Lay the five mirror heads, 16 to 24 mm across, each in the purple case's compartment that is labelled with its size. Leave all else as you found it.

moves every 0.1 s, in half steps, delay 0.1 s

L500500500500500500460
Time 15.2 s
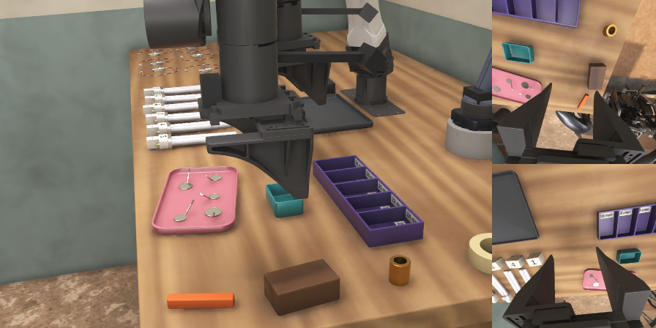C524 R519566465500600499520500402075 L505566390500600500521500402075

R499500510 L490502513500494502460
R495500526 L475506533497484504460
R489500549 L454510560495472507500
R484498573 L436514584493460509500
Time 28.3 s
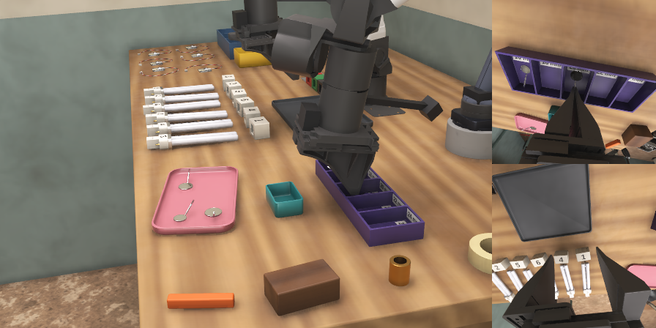C524 R511566502500600500519500402075 L528589426484598506519509402001

L500502500
hold
L500502500500502500512
hold
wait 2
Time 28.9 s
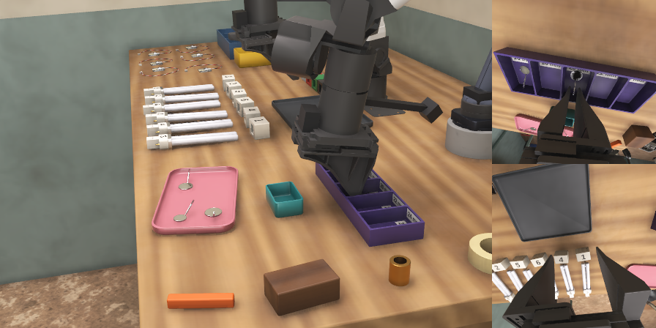C524 R511566502500600500519500402075 L528589426484598506518509402013

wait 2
L500472500500504500500
L496442501500514500500
L470422510496540503500
L441422520493568507515
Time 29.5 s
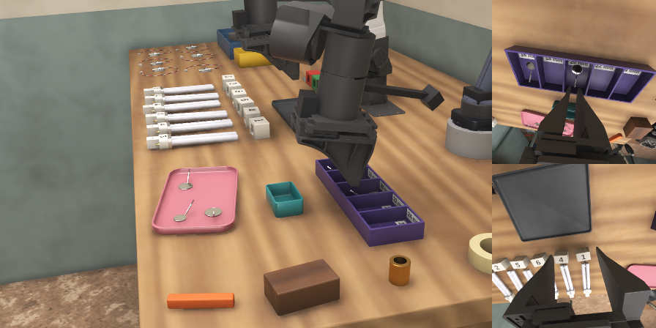C524 R511566502500600500519500402075 L526581426484598507508508401013

L411446533491584511500
L394478536489588511500
L384498541489590509500
L381504543489590509500
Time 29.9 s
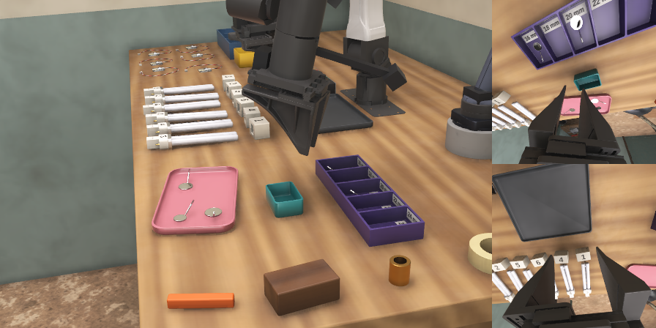C524 R511566502500600500519500402075 L507574433482598510454501411028

L379506543489590509500
L379506543489590511500
L382506541489588509500
L390508540489584509500
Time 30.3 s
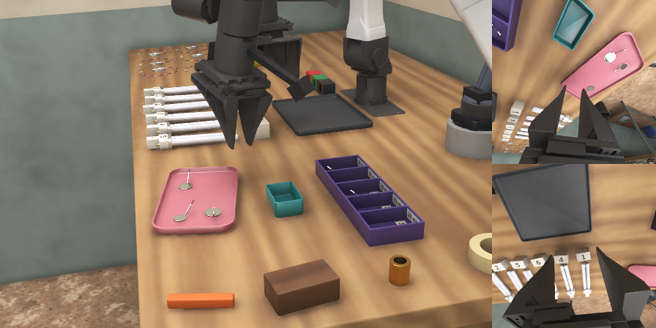C524 R511566502500600500519500402075 L482575442482597514410490458028

L407520534491576507500
L426532525493562505500
L455536516496542503500
L479534509498520502500
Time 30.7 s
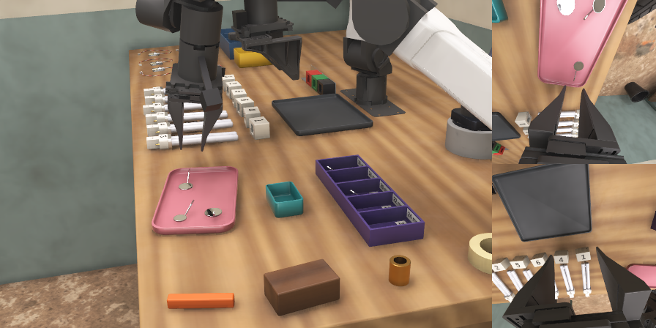C524 R511566502500600500519500402075 L470580447484597516401485492028

L492522503
L496514501500502500500
L500506502
hold
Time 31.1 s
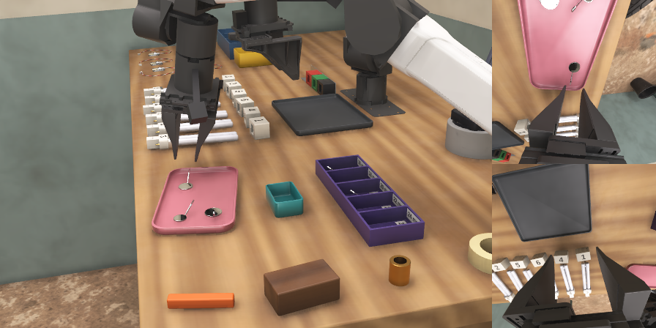C524 R511566502500600500519500402075 L469583447484597516401485495028

hold
hold
L500512500502502500490
L502526500
L502530502502502500500
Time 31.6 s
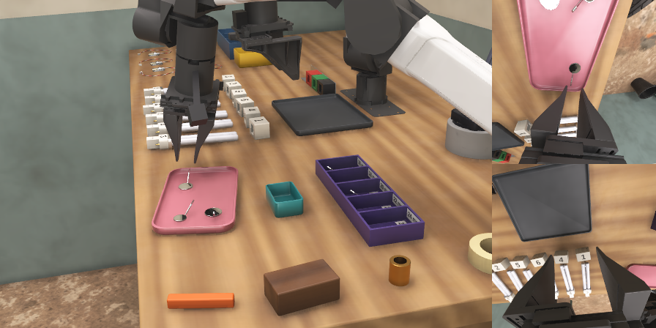C524 R511566502500600500519500402075 L469584447484597517401485495018

L500526500502502500500
L500518502
L500512502
L498506500
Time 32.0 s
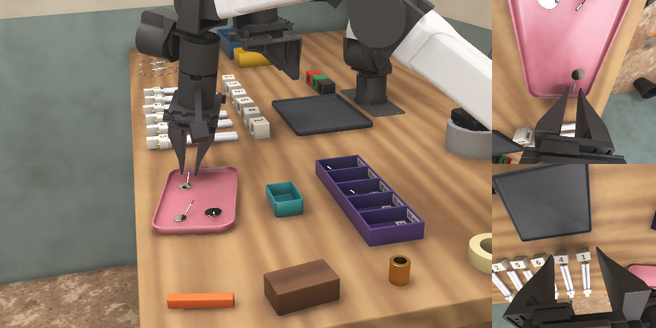C524 R511566502500600500519500402075 L469589448485597517401485496018

hold
hold
L500498502502500500482
hold
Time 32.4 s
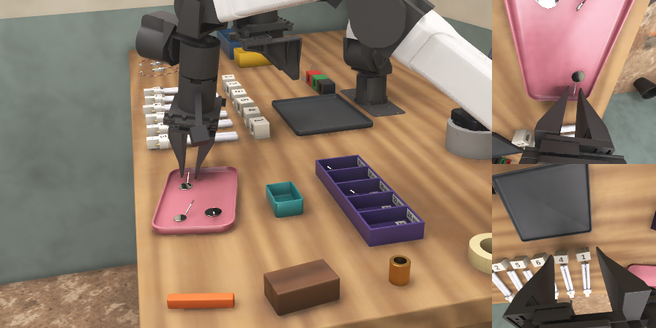C524 R511566502500600500519500402075 L469590447484597517401485496018

L500498500
hold
hold
hold
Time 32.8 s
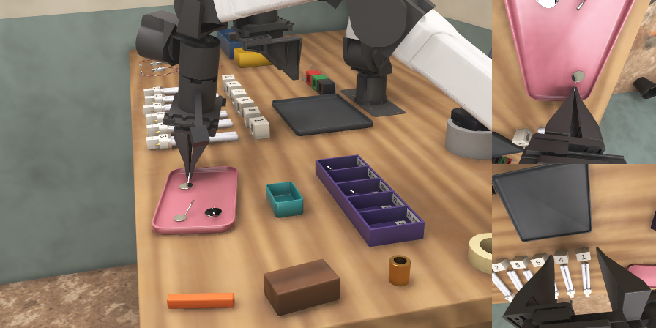C524 R511566502500600500519500402075 L469590447484597518401485496002

L500472500500496500500
L504446499500488500500
L522428485500462500500
L548430470500436498500
L574450457500420498500
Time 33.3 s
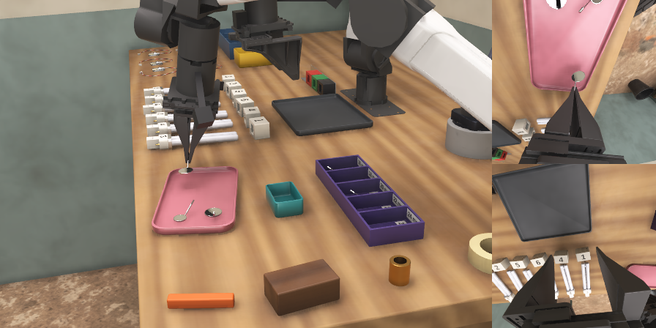C524 R511566502500600500519500402075 L473578445481597514405485474002

L591476450500414500500
L602494445498414500500
L606498443498412500500
L608500444498412500500
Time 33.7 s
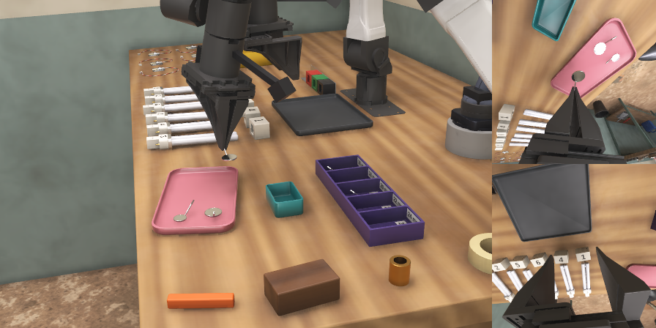C524 R511566502500600499519499402075 L488575436477597503428485433002

L608500446500414500500
L608502446500414500500
L606502445500414500500
L602502445498414500500
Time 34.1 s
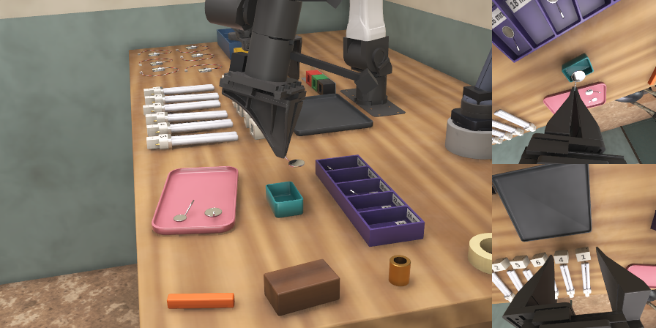C524 R511566502500600499519499402075 L509575426479597490476485404002

L600504447498418498500
L587512453500426498500
L569522463500440500500
L546528476500460500500
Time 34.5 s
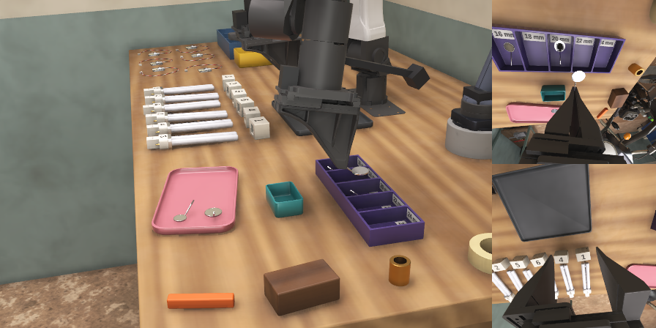C524 R511566502500600498517498402075 L526577416488597481525485404002

L524530487
L507522495500494500500
L502512498
hold
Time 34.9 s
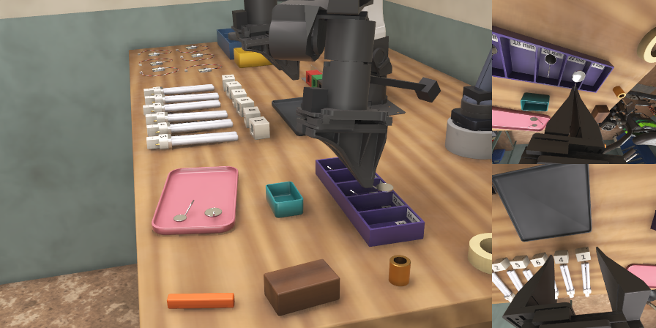C524 R511566502486580442442446439075 L530582414490597480537485408002

hold
hold
L500518498
L502534498498500498500
L502540498
